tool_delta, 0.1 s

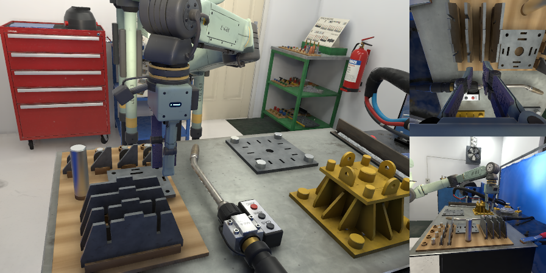R -48 264 475, 0 100 1, -35 -1 94, 20. Base. Camera 432, 3 40 91, 100 -8 0

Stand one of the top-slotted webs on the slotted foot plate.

R544484503501500500500 B500500500
